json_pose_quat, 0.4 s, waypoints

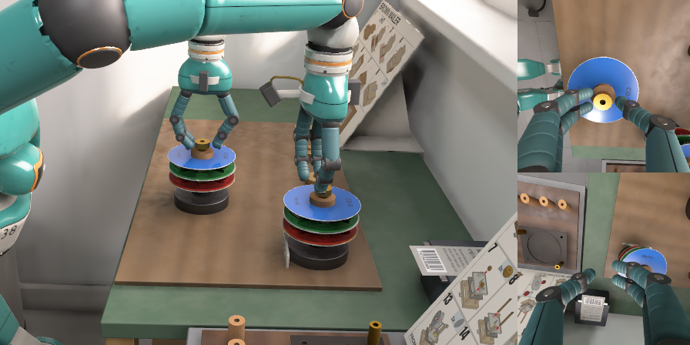R 609 -94 197, 0 0 -100, -29 96 0, 23, tips 0 -20 146, 12 20 146, -12 19 146. L 417 157 133, -2 0 -100, 100 8 -2, 31, tips 0 25 146, 12 -23 147, -12 -23 147. Base. Camera 571 -882 567, -5 90 -43, 100 7 5
{"right": {"position": [0.609, -0.094, 0.197], "rotation": [0.000, -0.148, 0.989, -0.001], "gripper": 0.023, "thumb": [0.000, -0.020, 0.146], "index": [0.012, 0.020, 0.146], "middle": [-0.012, 0.019, 0.146]}, "left": {"position": [0.417, 0.157, 0.133], "rotation": [0.007, -0.679, -0.734, 0.005], "gripper": 0.031, "thumb": [0.000, 0.025, 0.146], "index": [0.012, -0.023, 0.147], "middle": [-0.012, -0.023, 0.147]}, "base": [0.000, 0.000, 0.000]}

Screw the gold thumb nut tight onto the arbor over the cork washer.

{"right": {"index": [0.012, 0.020, 0.147]}, "left": {"position": [0.416, 0.159, 0.133], "rotation": [0.003, -0.268, -0.963, 0.008], "gripper": 0.032, "index": [0.012, -0.023, 0.146]}}
